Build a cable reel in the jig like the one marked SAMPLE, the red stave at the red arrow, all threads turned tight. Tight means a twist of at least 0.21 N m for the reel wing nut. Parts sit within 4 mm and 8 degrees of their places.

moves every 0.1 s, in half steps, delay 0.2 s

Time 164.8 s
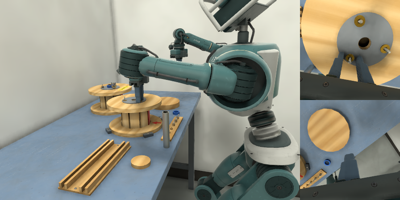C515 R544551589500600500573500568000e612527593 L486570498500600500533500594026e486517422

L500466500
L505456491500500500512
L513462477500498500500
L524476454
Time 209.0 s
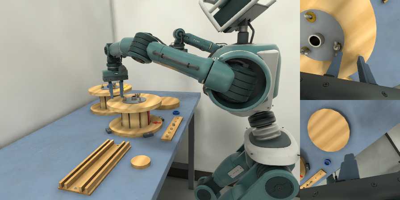C515 R544551589500600500573500568000e612528593 L460567506500600500405500468034e495507439

L528500491e501476479
L522500474
L517500467500500500491
L514506483
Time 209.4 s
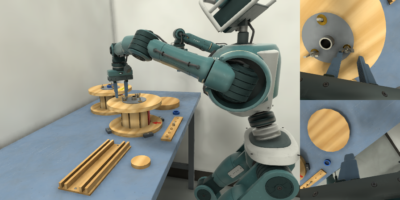C515 R544551589500600500573500568000e612528593 L465567506500600500405500468035e495503435

L509512508499506499467
L503512514499540499500
L500506506500576500500
L500502503500592500500
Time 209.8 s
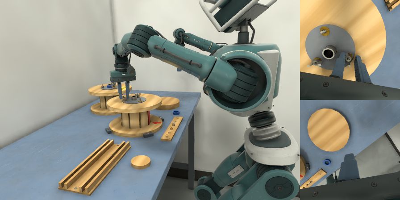C515 R544551589500600500573500568000e612528593 L468569504500600500404500474014e494503434

L500502503499596501500
L501502501500598500500
L501502501500598500500
L501502501500596500500e494510497
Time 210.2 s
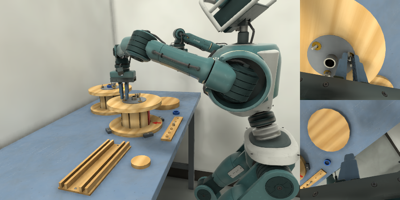C515 R544551589500600500573500568000e612528593 L468569504500600500409500541013e492506433

L501502501500596500500
L501502501500598500500
L501502501499590499500
L500502500499558499500
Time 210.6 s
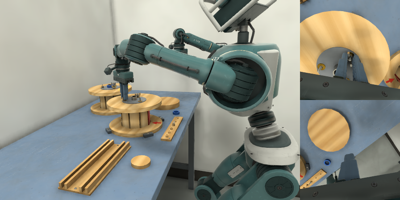C515 R544551589500600500573500568000e612528593 L468569504500600500459500591013e491509432

L500502500500522500500
hold
hold
L500502500500502500511
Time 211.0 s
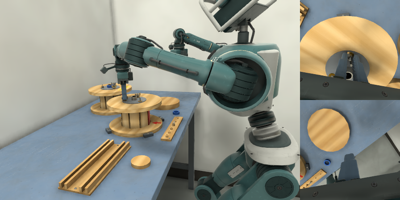C515 R544551589500600500573500568000e612528593 L468569504500600500491500600013e491510432

hold
hold
L500498500
L500486500
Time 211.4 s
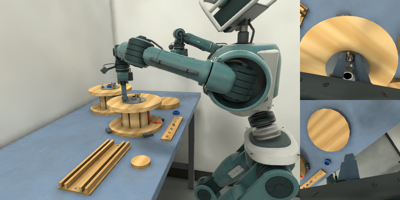C515 R544551589500600500573500568000e612528593 L468569504500600500492500600024e490510432

L500466500
L506458500500500500515
L511462500500502500500
L531474496500508503500e507472487
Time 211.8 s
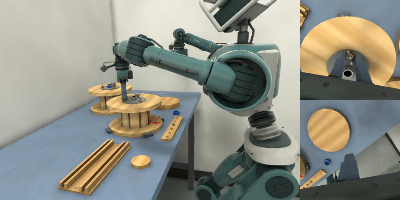C515 R544551589500600500573500568000e612528593 L468564504500600500492500600024e491508432

L561490491499514504500
L584498486500518506500
L599504486500520506500
L606510484500522506500
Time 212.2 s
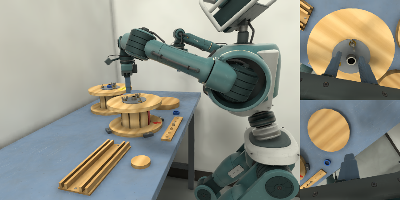C515 R544551589500600500573500568000e612528593 L478560503498600500500500600039e492502427

L607514485500524506500
L601524485500522506500e510482498
L597538487500522506500e510486510
L585556489502518504500
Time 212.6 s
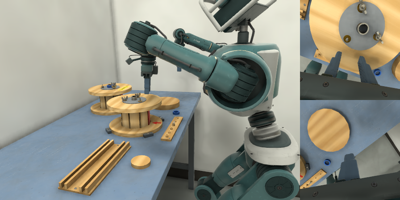C515 R544551589500600500573500568000e612528593 L501562499493600501517500599039e494497425

L566576491500514503500
L549592494500512503500
L537600496501508501500
L528586496500506500500
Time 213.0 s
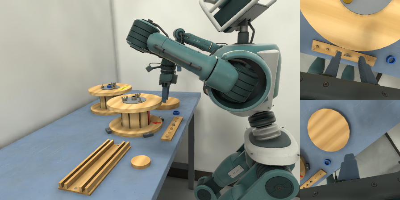C515 R544551589500600500573500568000e612528593 L518576497489599503529500596039e494500430

L520562497500504500500e501524528
L510536498
L503516500
L500504500500502500500
